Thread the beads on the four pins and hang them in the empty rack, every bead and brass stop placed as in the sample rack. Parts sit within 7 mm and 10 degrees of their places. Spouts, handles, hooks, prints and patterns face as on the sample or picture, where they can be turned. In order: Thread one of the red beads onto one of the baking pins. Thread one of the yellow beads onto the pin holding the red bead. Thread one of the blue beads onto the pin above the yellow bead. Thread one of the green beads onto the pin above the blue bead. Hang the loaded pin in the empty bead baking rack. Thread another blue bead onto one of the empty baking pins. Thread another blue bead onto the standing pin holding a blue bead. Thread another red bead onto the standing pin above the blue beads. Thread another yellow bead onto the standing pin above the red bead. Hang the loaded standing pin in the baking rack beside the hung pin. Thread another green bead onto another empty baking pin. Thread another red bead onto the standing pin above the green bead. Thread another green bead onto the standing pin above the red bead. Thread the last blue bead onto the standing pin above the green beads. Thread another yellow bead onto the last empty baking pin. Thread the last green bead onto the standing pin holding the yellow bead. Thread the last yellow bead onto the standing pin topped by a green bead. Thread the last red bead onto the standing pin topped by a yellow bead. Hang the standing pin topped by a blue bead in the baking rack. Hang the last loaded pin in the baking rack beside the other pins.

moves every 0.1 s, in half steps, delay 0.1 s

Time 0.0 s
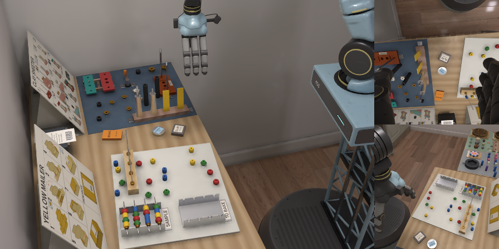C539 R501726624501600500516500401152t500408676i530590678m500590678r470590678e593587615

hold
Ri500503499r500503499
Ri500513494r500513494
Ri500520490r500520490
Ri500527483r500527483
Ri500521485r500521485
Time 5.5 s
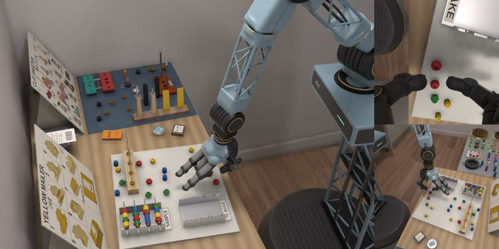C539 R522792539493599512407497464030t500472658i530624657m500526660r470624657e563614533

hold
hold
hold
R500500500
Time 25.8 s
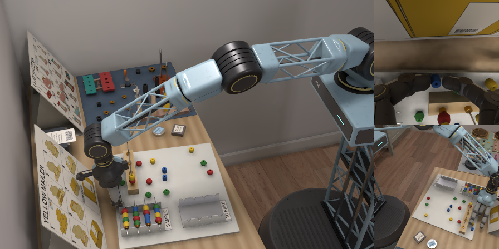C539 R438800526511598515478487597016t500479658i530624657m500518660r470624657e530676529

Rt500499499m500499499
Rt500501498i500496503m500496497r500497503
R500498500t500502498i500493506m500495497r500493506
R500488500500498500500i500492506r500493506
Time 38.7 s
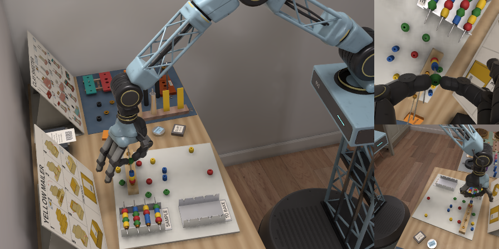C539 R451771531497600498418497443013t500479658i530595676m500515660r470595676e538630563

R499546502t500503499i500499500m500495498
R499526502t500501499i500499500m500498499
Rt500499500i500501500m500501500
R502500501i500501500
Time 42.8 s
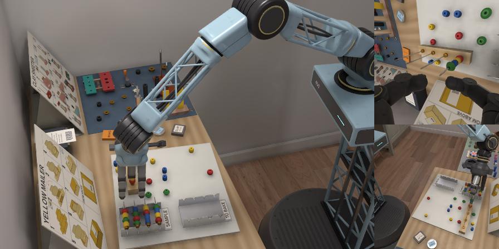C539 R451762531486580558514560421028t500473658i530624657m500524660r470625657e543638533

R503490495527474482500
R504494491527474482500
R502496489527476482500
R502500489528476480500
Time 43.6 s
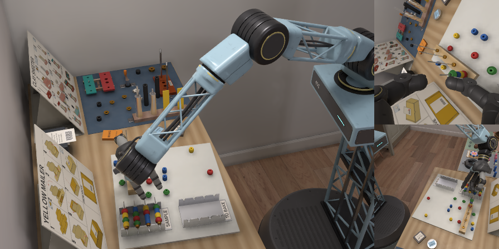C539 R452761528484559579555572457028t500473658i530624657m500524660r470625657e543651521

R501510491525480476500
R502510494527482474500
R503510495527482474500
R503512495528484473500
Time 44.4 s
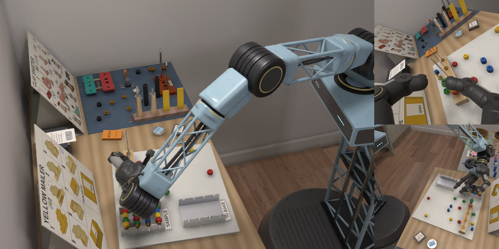C539 R453765526482536591584555495025t500475658i530624657m500523660r470625657e542668513

R502512497528490473500t500504500m500496500
R503514499529490471500t500499499i500500501m500498499
R500512500527492470500t500501499i500497503m500495498r500497502
R501512498527494470500t500501500i500500501m500499500r500500499
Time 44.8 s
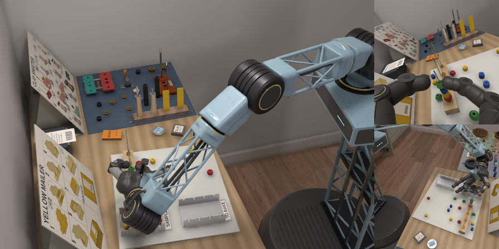C539 R453767525481521596594533511016t500478657i530624657m500518659r470624658e542681509

R500512500527496470500t500501500m500499500r500500499
R502512501529496471500t500501500i500501499m500502501r500503498
R499510504526496472500t500501500
R498506506523498477500i500502498
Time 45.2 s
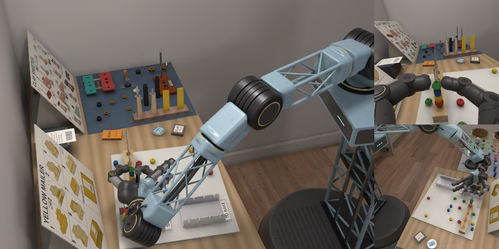C539 R453769525481507598598510518015t500479658i530622659m500518660r470626656e542693507

R498502506517500482500r500499501
R499502504509500489500
hold
hold
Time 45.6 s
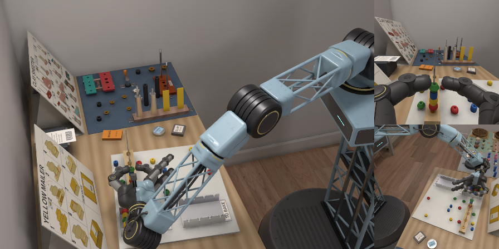C539 R453769526482501598598500518015t500479658i530622659m500518660r470625657e542697507

hold
R497500508
R496500517
R493500524
R493498524
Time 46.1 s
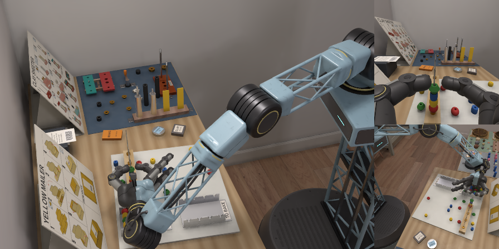C539 R452770528481500598598500519015t500479658i530622659m500518660r470625657e541696508

R493500522
R494500520
hold
hold
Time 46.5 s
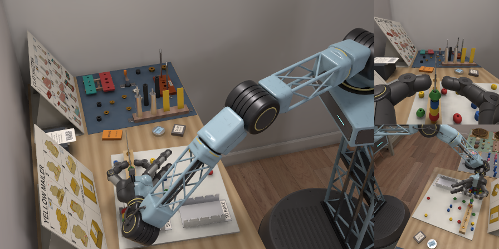C539 R451769533481500598598500519015t500479658i530622659m500518660r470625657e540695509

hold
R500500500t500503500i500502498m500497500
Rt500505500m500495500
hold
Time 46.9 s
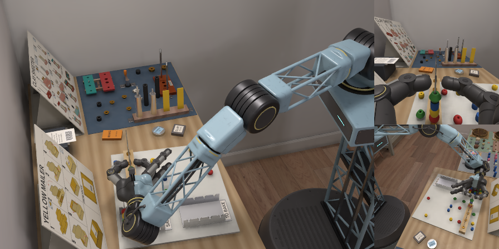C539 R451769533481501598598500519013t500481658i530622659m500517660r470625657e540695509

Rt500504500m500495500
Rt500504500m500495500
Rm500495500
Rt500504500m500495500
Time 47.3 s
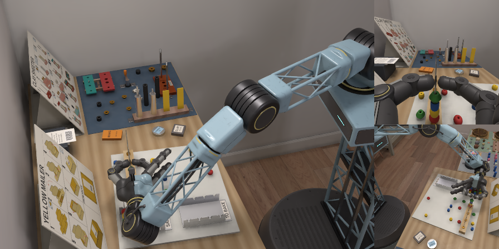C539 R451769533481501598598500519002t500485658i530622660m500511660r470625657e540695509

Rt500504500
Rt500504500
Rt500501499m500497499
Rt500502498i500499500m500494497r500497503
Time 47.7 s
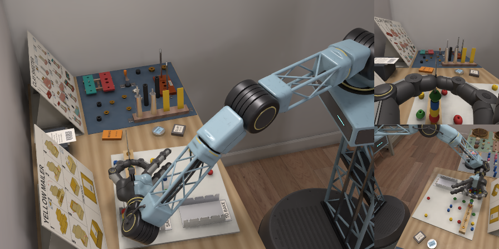C539 R451769533481501598598500519000t500489658i530622660m500507660r470625657e540695509

Ri500495504r500491507
Rt500503498i500492506m500494497r500491508
R500498500i500494505r500492506
R500484500i500496503r500492506
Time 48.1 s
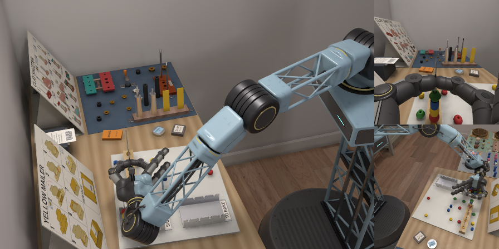C539 R451769533481501598598500519000t500489658i530611668m500506660r470617664e540695509

R502470501r500492505
R504458501497500501500i500498501r500492505
R510456499492500497500r500492505e500436507
R528464497482502495500r500492505
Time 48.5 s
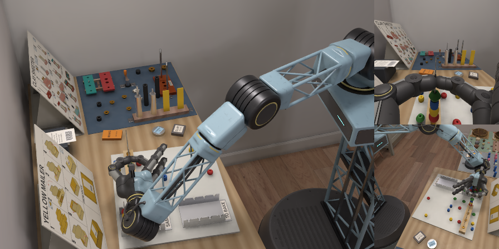C539 R451764533481502598598500519000t500489658i530608670m500506660r470607670e541686509

R550474497473502494500i500497502r500493504
R571486494464504493500i500495503r500496502
R579496493461504491500
R582502492459504489500i500498501r500498500
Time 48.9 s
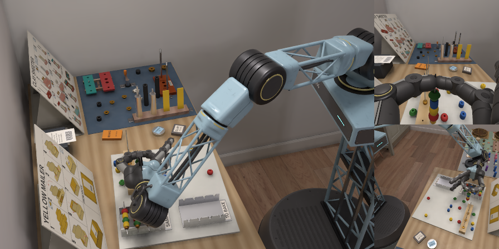C539 R462760531482521596598499518000t500489658i530604672m500506660r470599675e544662513

R582508492459504489500i500498501r500498501
R583510491459504489500r500497501
R582514492459504489500
R580516491457504488500i500498501r500497501
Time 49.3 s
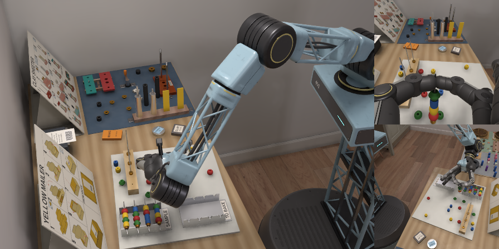C539 R478762530485547587598498518000t500489658i530602673m500506660r470596676e548642521

R580518491457504488500
R579520493457506488500
R579524493457504488500
R577528493459504489500
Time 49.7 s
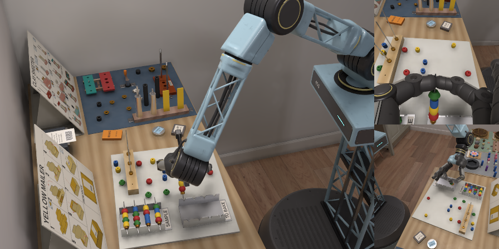C539 R495766527491570571599496516000t500489658i530601674m500506660r470594676e552626533

R575532492458504491500
R572536493456504490500e502456573
R569540493457502488500e496464574
R561546495459502489500
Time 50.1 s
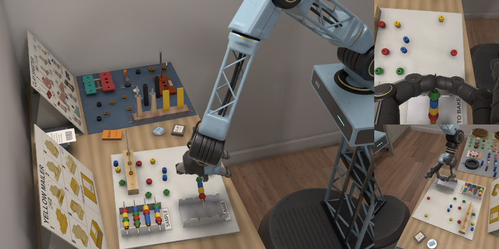C539 R510773525496587549599495516000t500489658i530601674m500506660r470594676e553617545

R551552496462502492500
R533546498469502492500
R514536500478500493500
R503520499488500497500
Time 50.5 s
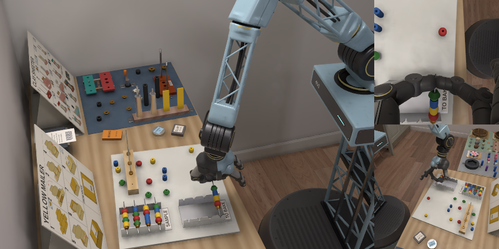C539 R519781524501595530598494517000t500489658i530601674m500506660r470594676e551616552

hold
R501500498
R499500502498500499500
R499502502
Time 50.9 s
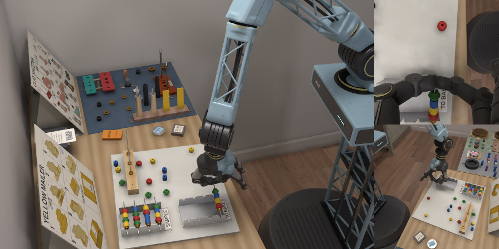C539 R519784524502597525598494517000t500489658i530601674m500506660r470594676e550617555

hold
R500506500498500499500
R500516500496500499500
R500524500493500500500
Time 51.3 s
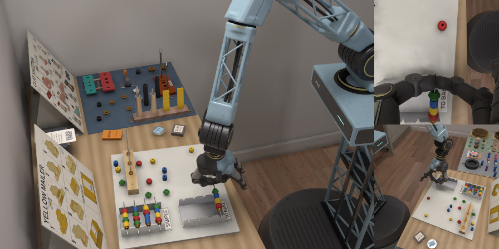C539 R519785524503597524598493517000t500489658i530601674m500506660r470594676e549618556

R499522497491500499500
R501518496489500498500
R499514497488500497500
R501514503487500498500
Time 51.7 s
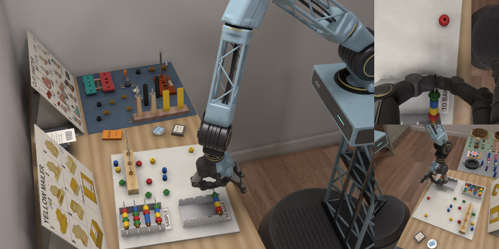C539 R519789523504598518598493518000t500489658i530601674m500506660r470594676e546620558

R499514504485500497500
R501516503483500496500
R499516504483500496500
R499514504485500497500
